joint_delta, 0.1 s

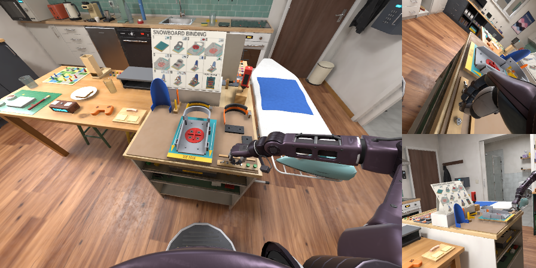R joints 90 61 -121 116 83 -26 -13, 409 -150 45, 0 -1 -100, 41 91 -1, 4, tips 13 29 105, 20 46 105, 6 45 106, -8 34 52, -18 34 47. Torso joints 718. Base. Head 0 50. Camera 128 -2 575, 64 0 -77, 0 -100 0

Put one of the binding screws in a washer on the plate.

R516508507514509482503497t500505498i499498499m500498499r500500500l500500500 B500500500
